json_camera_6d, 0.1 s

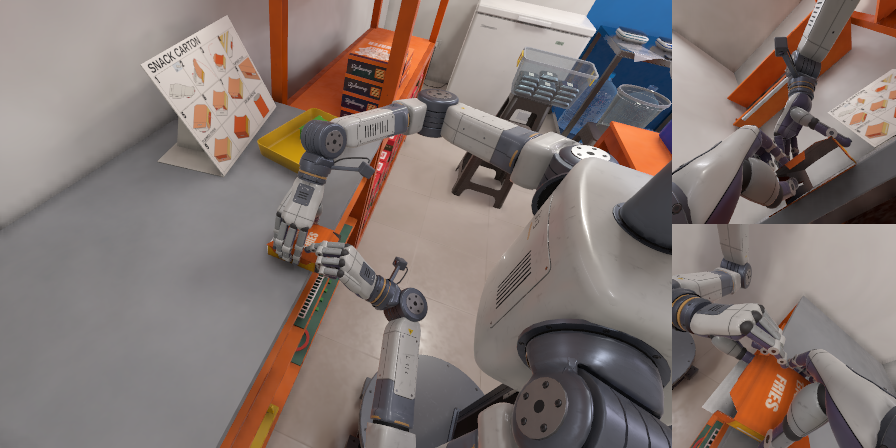R -69 37 709, -11 68 73, -36 66 -67, 96, tips 14 -15 122, 21 102 125, 4 101 126, -13 100 122, -28 96 106. L -49 67 677, -95 -11 31, 13 73 67, 10, tips 16 -29 125, 15 -64 125, 6 -44 74, -10 -40 66, -22 -39 60. Base. Camera 579, 11 -68 -72
{"right": {"position": [-0.069, 0.037, 0.709], "rotation": [0.928, 0.332, -0.169, -0.356, 0.656, -0.666], "gripper": 0.096, "thumb": [0.014, -0.015, 0.122], "index": [0.021, 0.102, 0.125], "middle": [0.004, 0.101, 0.126], "ring": [-0.013, 0.100, 0.122], "little": [-0.028, 0.096, 0.106]}, "left": {"position": [-0.049, 0.067, 0.677], "rotation": [0.297, -0.671, 0.679, 0.134, 0.734, 0.666], "gripper": 0.010, "thumb": [0.016, -0.029, 0.125], "index": [0.015, -0.064, 0.125], "middle": [0.006, -0.044, 0.074], "ring": [-0.010, -0.040, 0.066], "little": [-0.022, -0.039, 0.060]}, "base": [0.000, 0.000, 0.000]}

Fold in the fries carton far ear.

{"right": {"position": [-0.070, 0.039, 0.710], "rotation": [0.928, 0.331, -0.170, -0.355, 0.654, -0.668], "gripper": 0.085, "thumb": [0.015, 0.007, 0.127], "index": [0.021, 0.089, 0.128], "middle": [0.004, 0.097, 0.126], "ring": [-0.013, 0.096, 0.122], "little": [-0.028, 0.098, 0.106]}, "left": {"position": [-0.035, 0.073, 0.674], "rotation": [0.298, -0.671, 0.679, 0.134, 0.734, 0.666], "gripper": 0.010, "thumb": [0.015, -0.029, 0.124], "index": [0.015, -0.064, 0.126], "middle": [0.006, -0.043, 0.074], "ring": [-0.010, -0.040, 0.066], "little": [-0.021, -0.039, 0.060]}, "base": [0.000, 0.000, 0.000]}
